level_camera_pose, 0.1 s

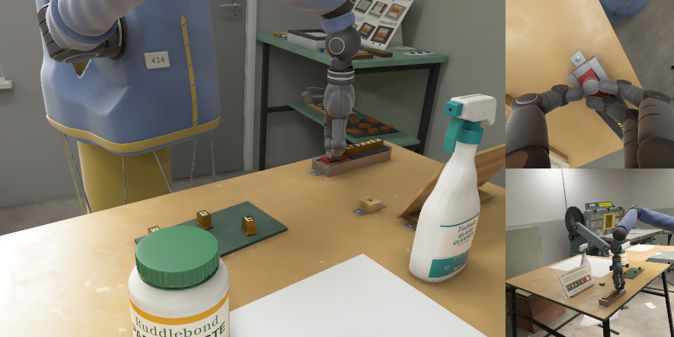R 212 407 1008, 4 100 4, 11 -4 99, 11, tips 0 -20 159, 15 22 161, -15 4 158. Base. Camera 456, 1 41 91, 100 -2 0
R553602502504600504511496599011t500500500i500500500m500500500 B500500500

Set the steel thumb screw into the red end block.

R552602501505600504551495586000t500504498i500491497
